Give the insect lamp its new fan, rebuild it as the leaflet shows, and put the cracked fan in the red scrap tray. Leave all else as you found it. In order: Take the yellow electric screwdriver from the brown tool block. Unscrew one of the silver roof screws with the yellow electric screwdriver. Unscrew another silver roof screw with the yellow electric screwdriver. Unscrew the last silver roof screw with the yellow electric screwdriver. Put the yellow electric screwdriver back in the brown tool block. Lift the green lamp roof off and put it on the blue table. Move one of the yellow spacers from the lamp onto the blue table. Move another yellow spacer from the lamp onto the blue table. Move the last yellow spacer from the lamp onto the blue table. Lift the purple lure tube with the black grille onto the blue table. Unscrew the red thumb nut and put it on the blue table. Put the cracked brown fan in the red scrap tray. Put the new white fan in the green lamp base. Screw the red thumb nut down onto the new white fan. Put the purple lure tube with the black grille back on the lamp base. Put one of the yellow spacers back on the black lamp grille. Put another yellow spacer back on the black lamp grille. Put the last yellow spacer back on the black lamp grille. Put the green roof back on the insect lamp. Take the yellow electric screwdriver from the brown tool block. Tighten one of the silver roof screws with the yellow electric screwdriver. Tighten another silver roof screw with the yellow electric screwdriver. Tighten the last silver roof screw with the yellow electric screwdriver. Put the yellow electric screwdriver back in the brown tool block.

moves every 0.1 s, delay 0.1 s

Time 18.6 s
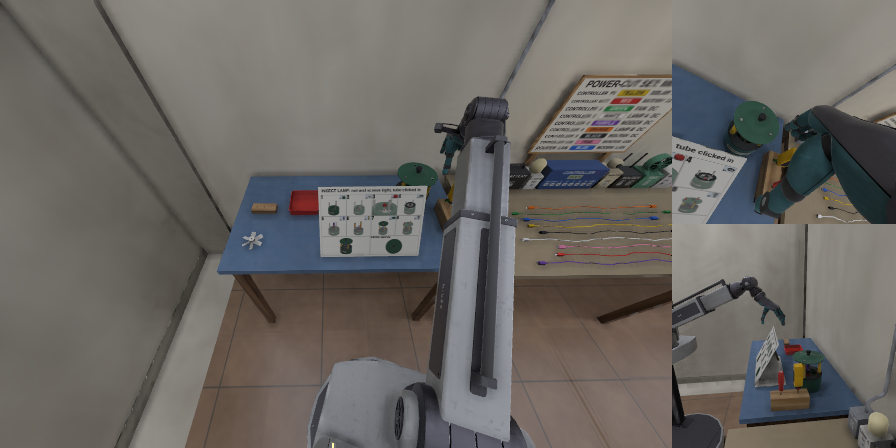C550 R590608409500600500528500596093t515490622i521603619m504605623r487605619l472601598e580568360

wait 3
R499500500 B501499500
R498500499 B501498500
R498501499 B502498500
R498501498 B502498500
R497501499 B502497500
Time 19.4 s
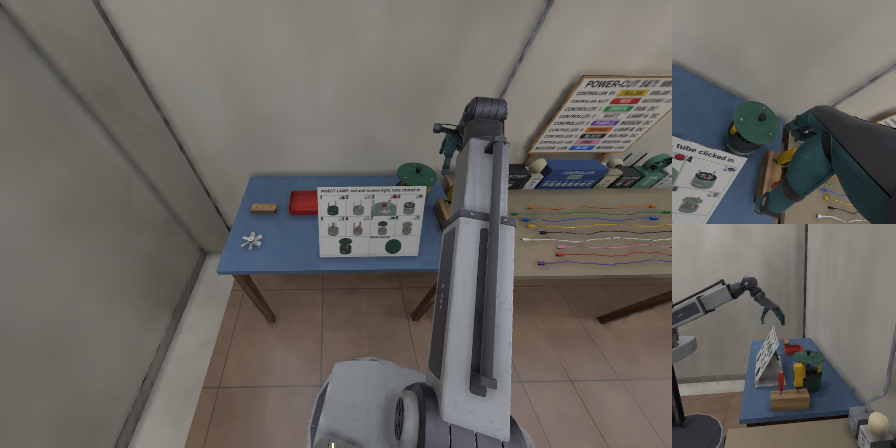C551 R594610408500600500526500597093t515490622i521603619m504605623r487605619l472601598e585569358

R497500498 B503496500
R496500498 B503496500
R495501499 B504496500
R494500498 B504495500
R495501498 B504494500
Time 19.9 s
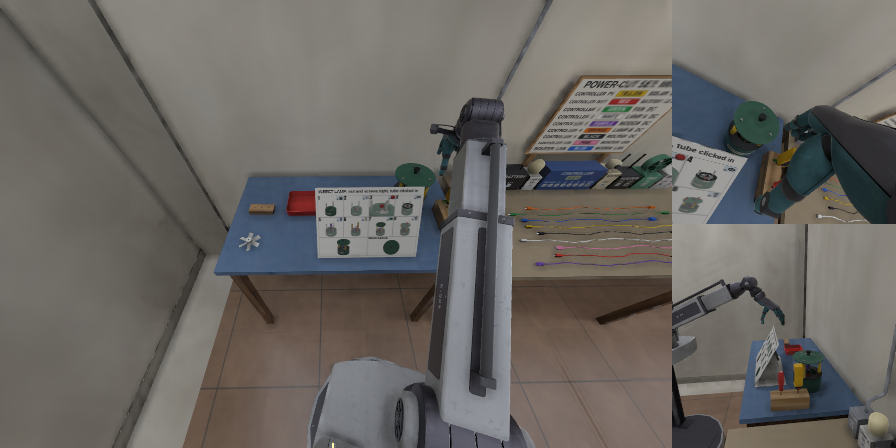C550 R587607407500600500527500596093t515490622i521603619m504605623r487605619l472601598e578566357

R494501497 B504494500
R493501497 B505494500
R493500497 B506494500
R493500497 B506493500
R492501497 B506492501
